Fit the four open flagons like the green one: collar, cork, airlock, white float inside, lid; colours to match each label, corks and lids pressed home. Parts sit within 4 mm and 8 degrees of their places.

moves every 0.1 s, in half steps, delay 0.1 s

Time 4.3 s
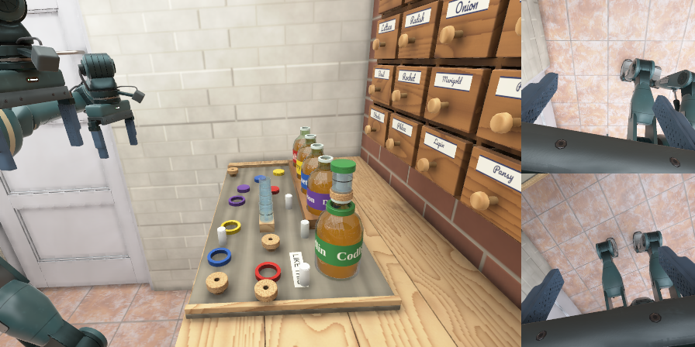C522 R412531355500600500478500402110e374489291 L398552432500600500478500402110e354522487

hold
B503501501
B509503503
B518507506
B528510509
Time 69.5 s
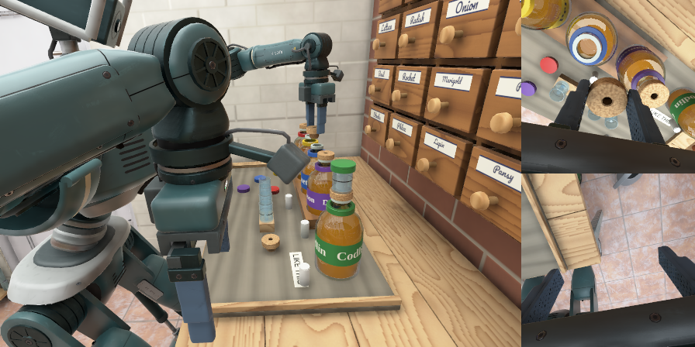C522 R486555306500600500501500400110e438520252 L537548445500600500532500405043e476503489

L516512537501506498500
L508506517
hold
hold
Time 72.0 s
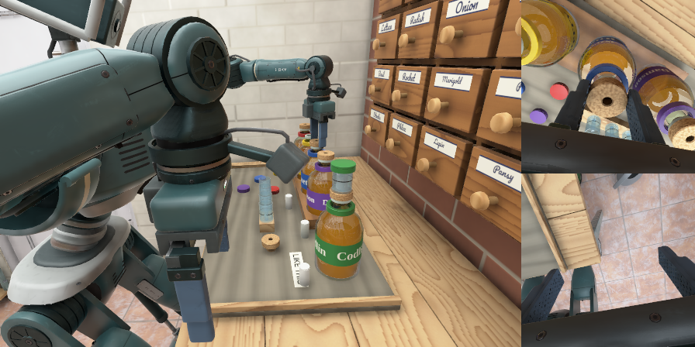C522 R486555306500600500501500400110e438520252 L540560452501600500528500404043e476508492

L498536499
L498532499499502504500
hold
hold
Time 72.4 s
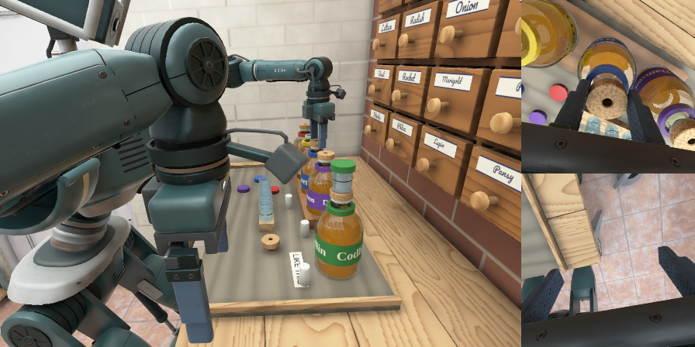C522 R486555306500600500501500400110e438520252 L540561452501600500528500404043e476508491

L498514499
L498502499499500502512
L499500497
L500498500500500500500
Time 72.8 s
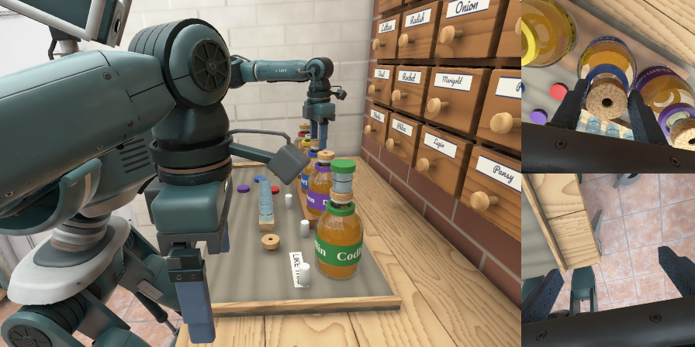C522 R486555306500600500501500400110e438520252 L539562451500600500527500404055e476508491

L500496500
L500494500
L500476500
L500458500
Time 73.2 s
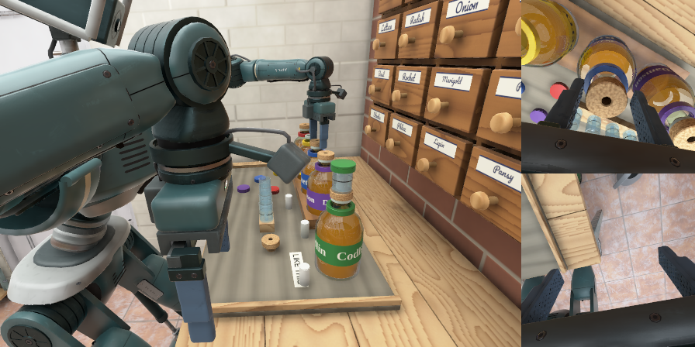C522 R486555306500600500501500400110e438520252 L539558451500600500527500404055e476507491

L498466499
L496486499
hold
hold
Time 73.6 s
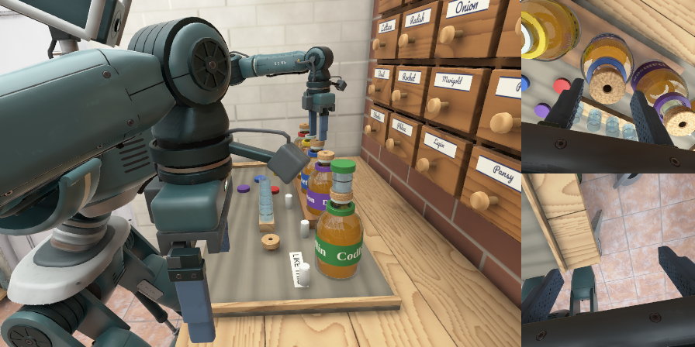C522 R486555306500600500501500400110e438520252 L539555451500600500527500404055e475506491

hold
L500502500500500500467
hold
hold
hold
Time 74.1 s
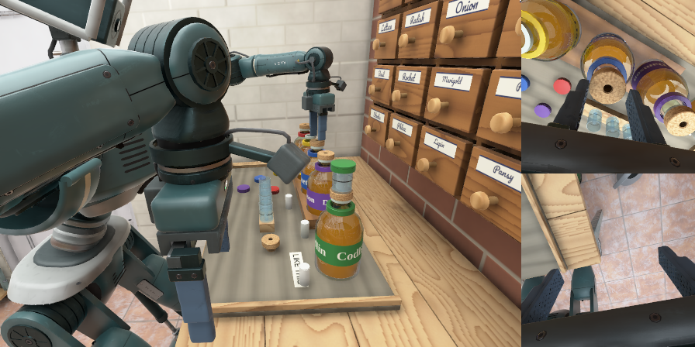C522 R486555306500600500501500400110e438520252 L539555451500600500527500404035e475506491

hold
hold
L500504500
L500510500
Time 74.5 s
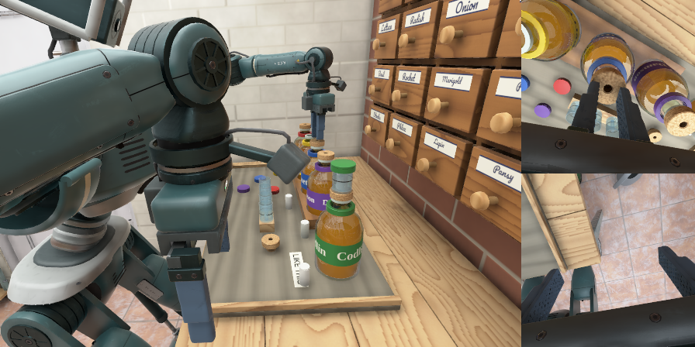C522 R486555306500600500501500400110e438520252 L539555451500600500527500404022e475506491

L500512500
hold
hold
hold
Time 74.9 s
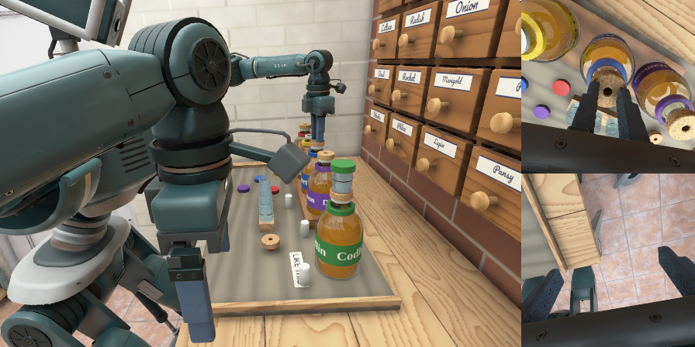C522 R486555306500600500501500400110e438520252 L539557451500600500527500404022e475507491

hold
L500516500
L500532500
L500544500
L500552500
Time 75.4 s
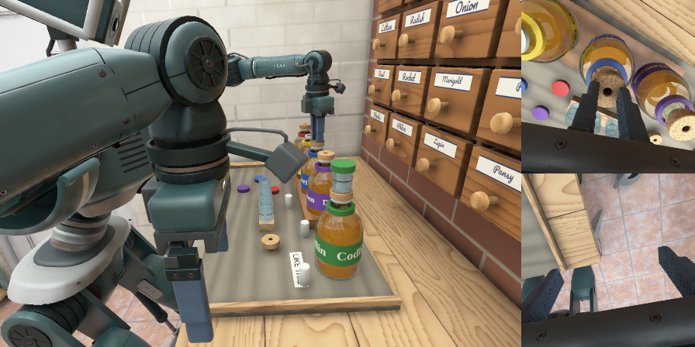C522 R486555306500600500501500400110e438519252 L539557451502600500527499404022e475507492

L500554500
hold
hold
L500528500
L500502500e501492496
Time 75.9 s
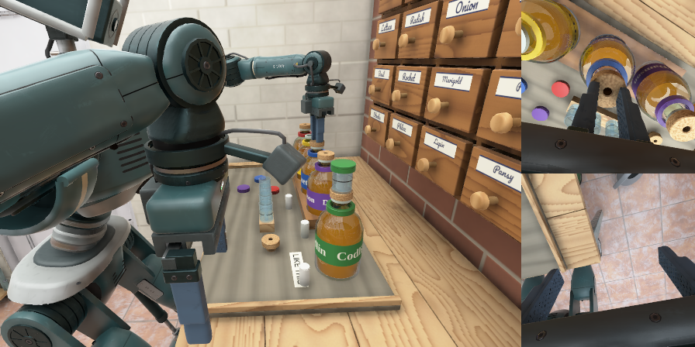C522 R486555306500600500501500400110e438520252 L539557451501600500527500404022e476507492

L498484496
L493468486500500500510
L476464460
L464474435500502500516
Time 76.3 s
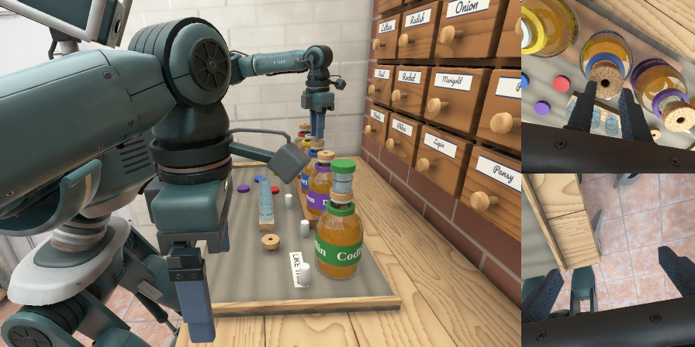C522 R486555306500600500501500400110e438520252 L536552448500600500527500404032e475504490

L456490419500504500500
L451504411500504500513
L450518410498504499500e512488479
L450528413497504501506
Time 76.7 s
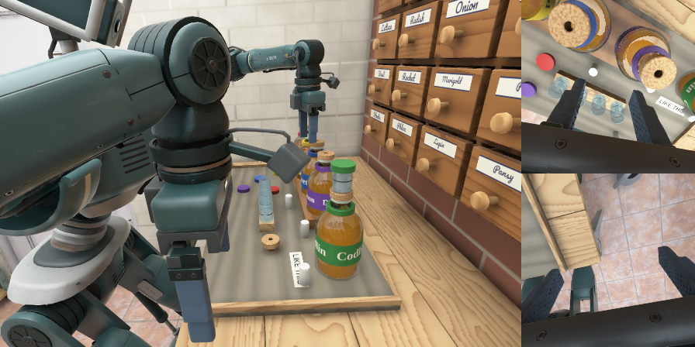C522 R486555306500600500501500400110e438520252 L526552430501600500524500403053e477501487

L451536416499504502500
L453544420499504502500
L456550422
L457558425498504499500
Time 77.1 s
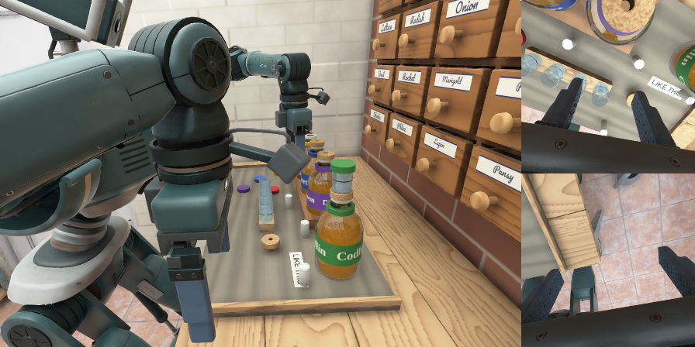C522 R486555306500600500501500400110e438520252 L516561413500600500522500403058e482502480

L458564430e527510456
L460570434499504502500
L464572439
L466576443500502500500
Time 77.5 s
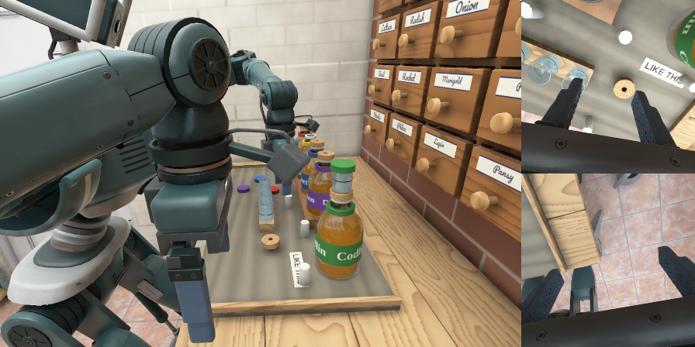C522 R486555306500600500501500400110e438520252 L507576399500600500520500402058e489506469

L469576450
L473570458498502499500
L481552470
L490532483
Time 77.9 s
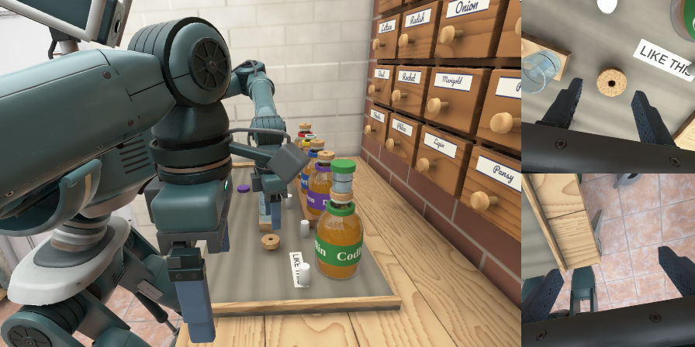C522 R486555306500600500501500400110e438520252 L501590390500600500519500402058e493513461

L496516492
hold
hold
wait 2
L500516500
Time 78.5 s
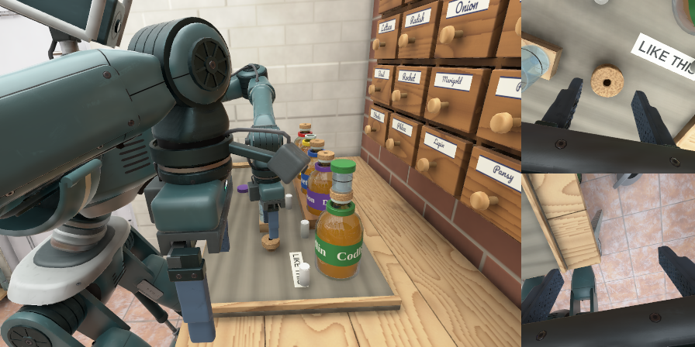C522 R486555306500600500501500400110e438520252 L501592389500600500519500402058e494514460

L500530500e504510491
L498536499
L500532500
L500530500
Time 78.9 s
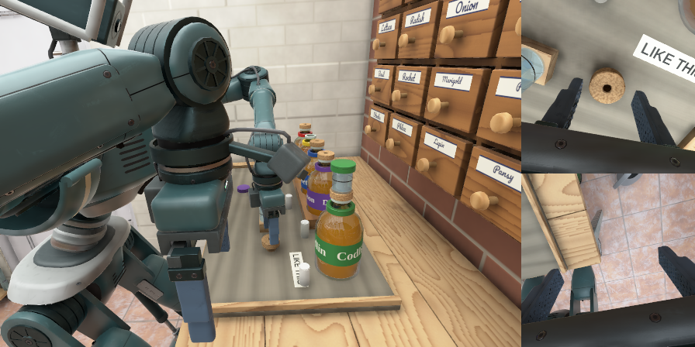C522 R486555306500600500501500400110e438520252 L501598389500600500519500402058e495517458

L500524500
hold
L500504500
L500500500
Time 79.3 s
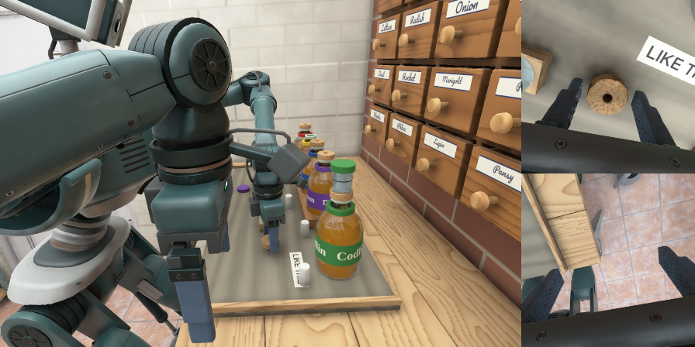C522 R486555306500600500501500400110e438520252 L501602389500600500519500402058e495519458

L500500500500500500481
hold
hold
hold
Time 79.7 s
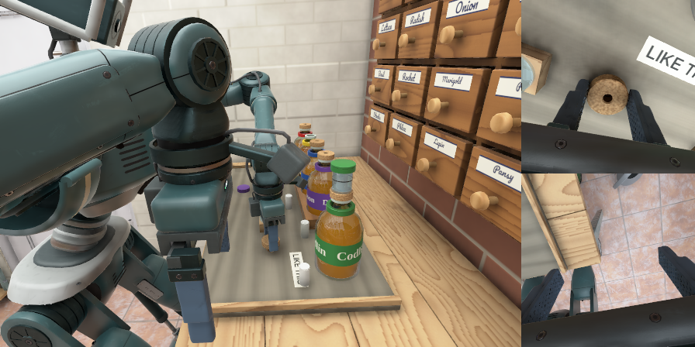C522 R486555306500600500501500400110e438520252 L501602389500600500519500402043e495519458

hold
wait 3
L500480500
L501456503
L507432514
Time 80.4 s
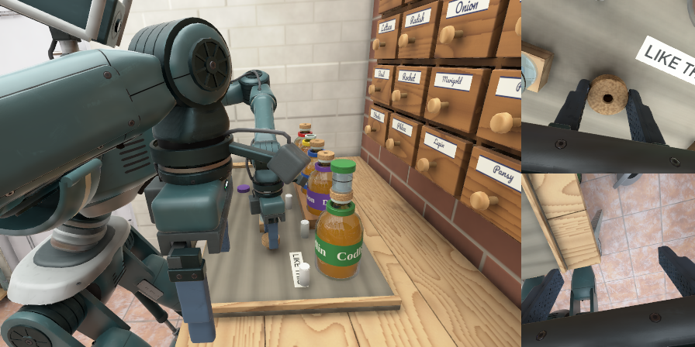C522 R486555306500600500501500400110e438520252 L501598389500600500519500402043e494516459

L513416531502500501504
L521408548
L525412560500500500492
L528420570e462462564
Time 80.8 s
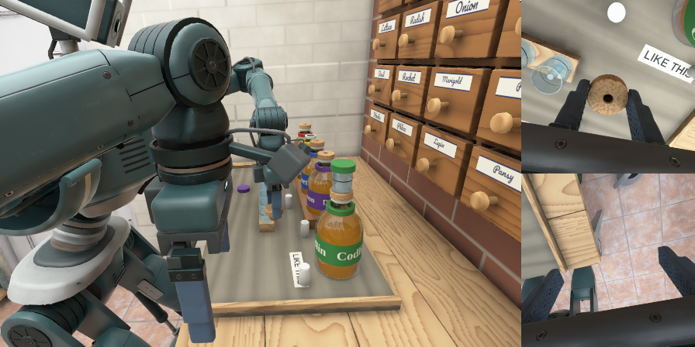C522 R486555306500600500501500400110e438520252 L506577400500600500519500402043e489508469

L529424575500500500490
L533430580
L535436584
L535440587
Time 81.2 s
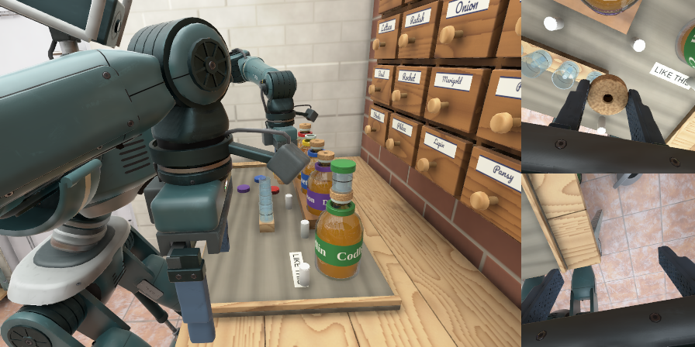C522 R486555306500600500501500400110e438520252 L512564415500600499519499402043e480503483

L536444590
L537450592e463492540
L537454595
L539462596
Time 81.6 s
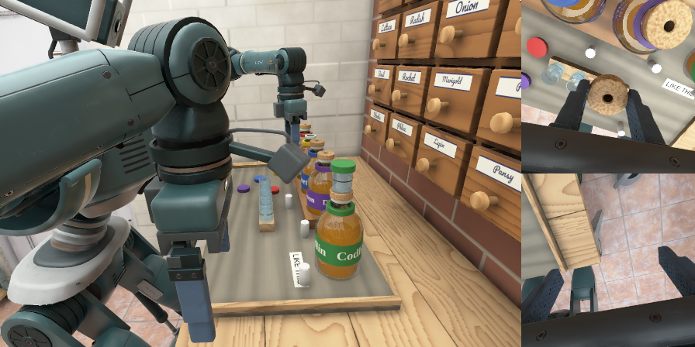C522 R486555306500600500501500400110e438520252 L520553434500600499518499402043e472502493

L539466599
L539474599503500499500
L540480602
L540488602e489506512
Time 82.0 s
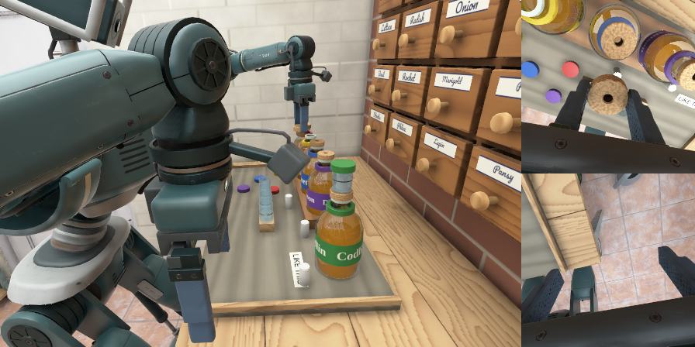C522 R486555306500600500501500400110e438520252 L528547455500600499518499402043e468504498

L540498602502498501500e492504509
L538508598e497508505
L533518587503500499500e499512504
L524518565
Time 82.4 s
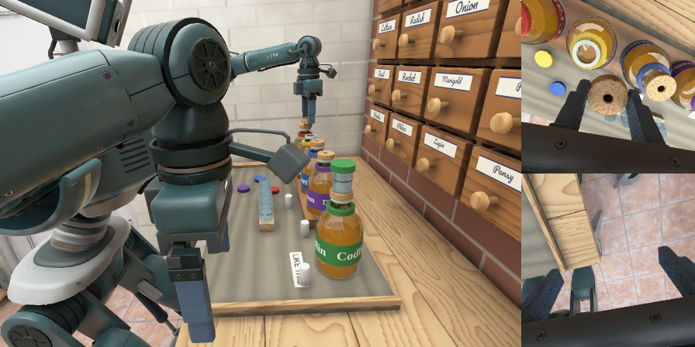C522 R486555306500600500501500400110e438520252 L536548476500600500519500402043e467506499

L516512540
L508508517
hold
hold
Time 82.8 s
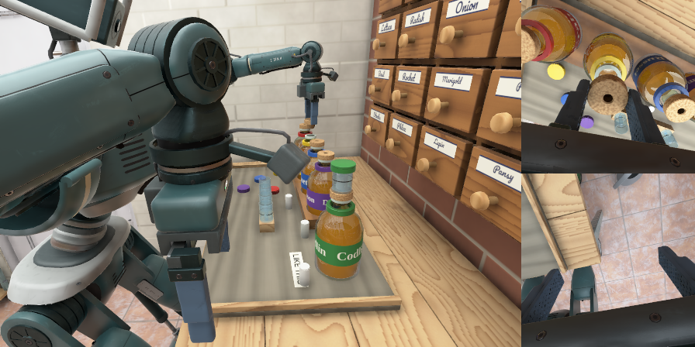C522 R486555306500600500501500400110e438520252 L539550481500600500519500402043e467507500

hold
L498518499
L498536499
L498538499
L498530499
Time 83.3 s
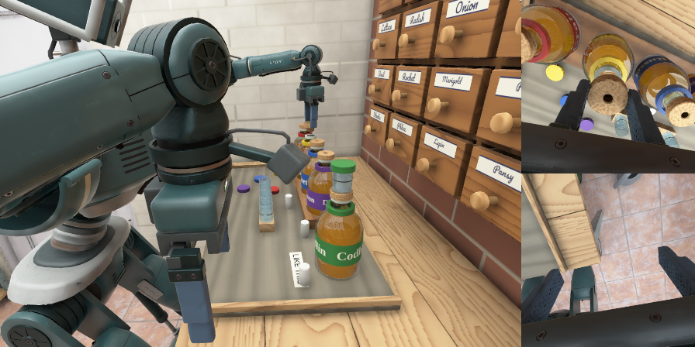C522 R486555306500600500501500400110e438520252 L538555481500600500519500402043e467509501

L500526500
L500526500
L498520499
hold
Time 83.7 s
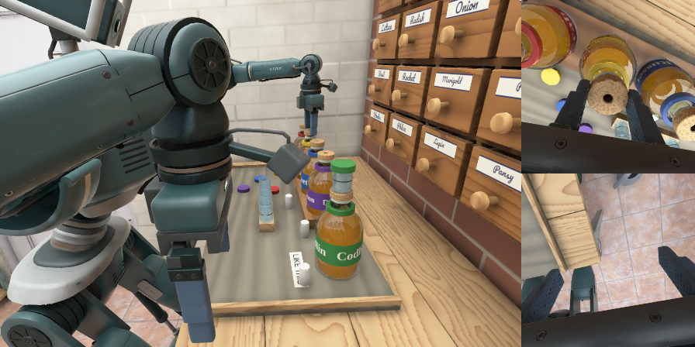C522 R486555306500600500501500400110e438520252 L538560481500600500519500402043e466511501

hold
hold
L498512499
L498522499
L498528499
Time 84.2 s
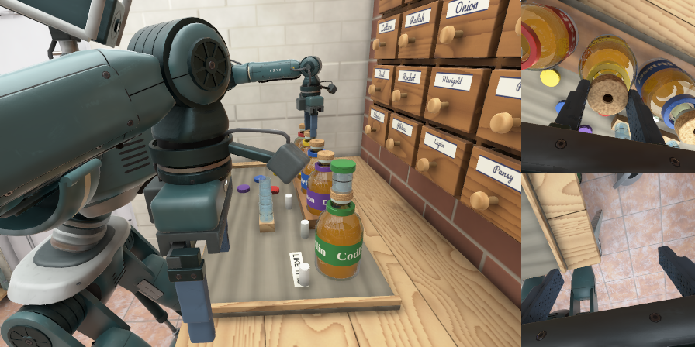C522 R486555306500600500501500400110e438520252 L538560481501600500519500402043e466511502

L498534499
hold
hold
hold
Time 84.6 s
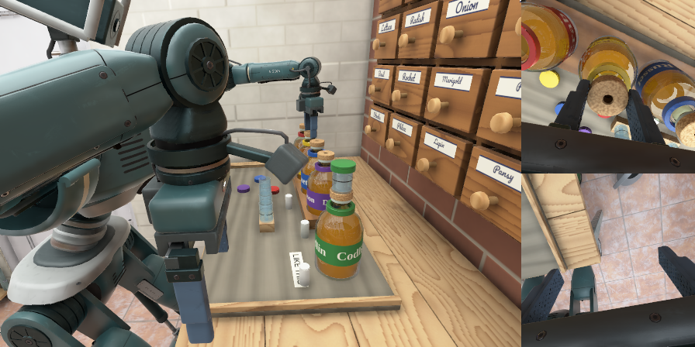C522 R486555306500600500501500400110e438520252 L539561481502600500520500402042e466511502

L498514499
L498502499499502504513
L498500499
hold
hold
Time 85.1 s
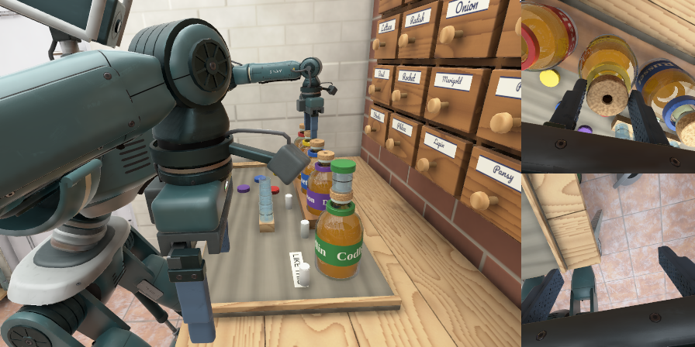C522 R486555306500600500501500400110e438520252 L538561481500600500519500402056e467511501

L500496500
L501480498
L498464496
L483460486500494500500
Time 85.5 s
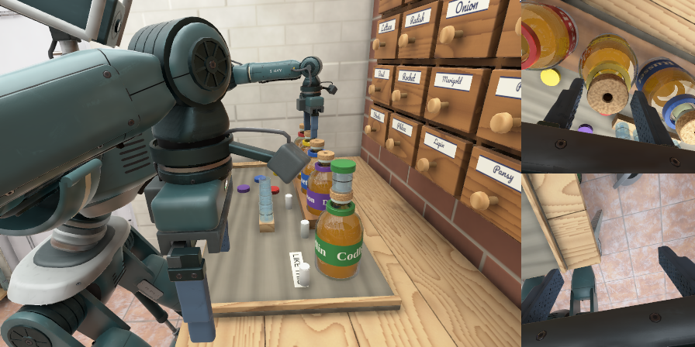C522 R486555306500600500501500400110e438520252 L538558480500600500519500402055e467510501

L465470474500486500497e478484512
L447492464500476500500e467490521
L437512457497468501500
L435526454497464501500
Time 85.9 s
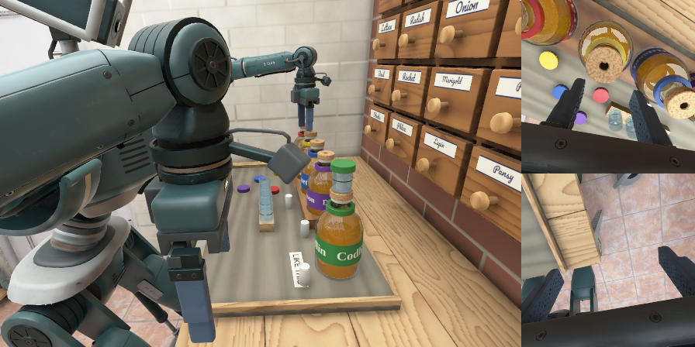C522 R486555306500600500501500400110e438520252 L528555473500600500534500406052e460508505

L434532451499462502500
L433538452500462500500
L433544452499462502500
L433550452497464501500
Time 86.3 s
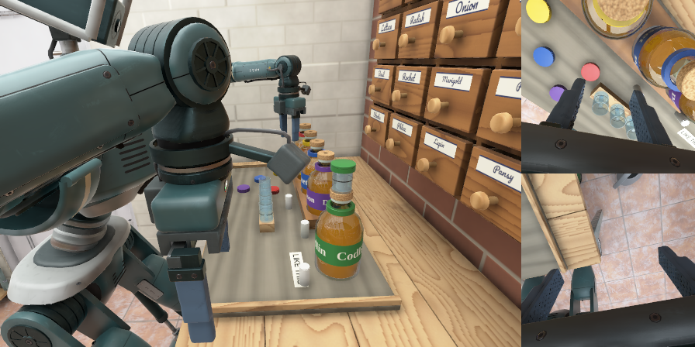C522 R486555306500600500501500400110e438520252 L515561465500600501556500417052e455512509

L435556454497464501500
L438564456500468500500e486510510
L448564462500474500500
L465550474499484502500
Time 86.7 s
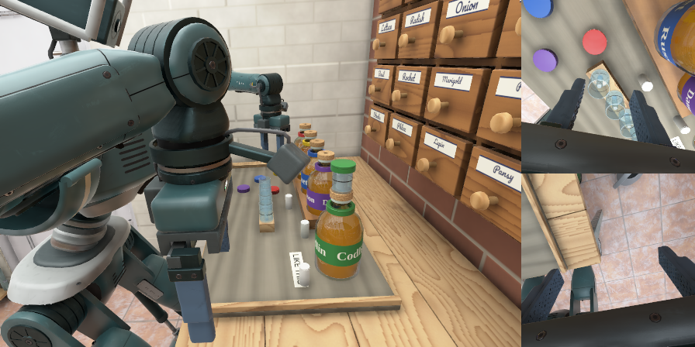C522 R486555306500600500501500400110e438520252 L501575455501600501576500435052e452514511

L478534485
L492516494
hold
L500500500
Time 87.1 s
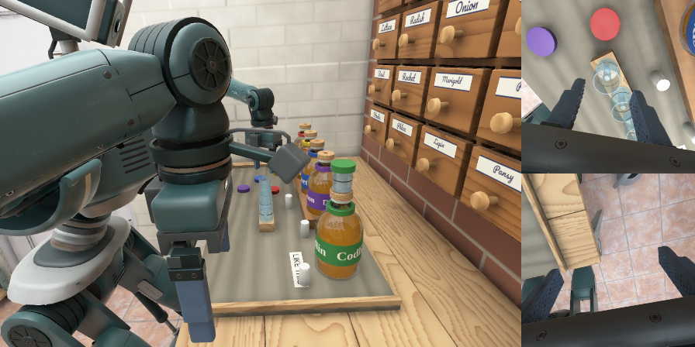C522 R486555306500600500501500400110e438520252 L498580453500600500578500437052e452516511

hold
L500504500
L498520499
L497538501
L497544501
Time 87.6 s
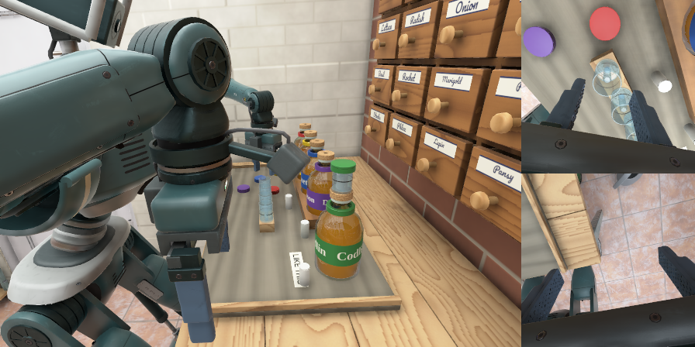C522 R486555306500600500501500400110e438520252 L498584453500600500578500437052e453517511

L500540500
L500534500
L500530500
L500518500
